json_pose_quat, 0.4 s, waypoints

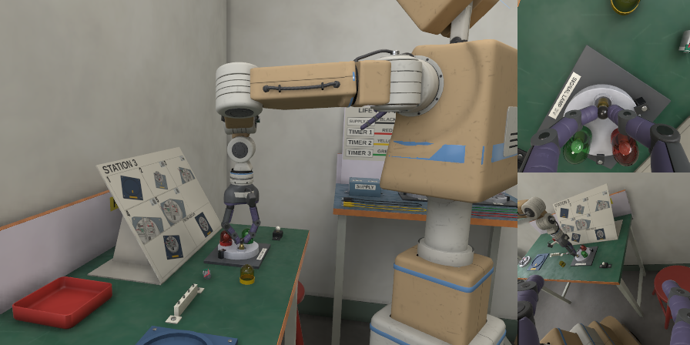R 349 -199 366, 38 78 -50, 67 -60 -44, 126, tips 0 -74 146, 0 74 147. L 385 346 58, 0 0 -100, 36 93 0, 7, tips 0 11 145, 0 -13 146. Base. Camera -321 958 395, 71 -68 -17, -69 -73 1
{"right": {"position": [0.349, -0.199, 0.366], "rotation": [0.367, -0.828, -0.252, -0.342], "gripper": 0.126, "thumb": [0.000, -0.074, 0.146], "index": [0.000, 0.074, 0.147]}, "left": {"position": [0.385, 0.346, 0.058], "rotation": [0.000, -0.182, -0.983, 0.001], "gripper": 0.007, "thumb": [0.000, 0.011, 0.145], "index": [0.000, -0.013, 0.146]}, "base": [0.000, 0.000, 0.000]}

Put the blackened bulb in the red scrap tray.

{"left": {"position": [0.385, 0.345, 0.060], "rotation": [0.001, 0.260, -0.966, 0.000], "gripper": 0.000, "thumb": [0.000, -0.014, 0.130], "index": [0.000, 0.024, 0.122]}}
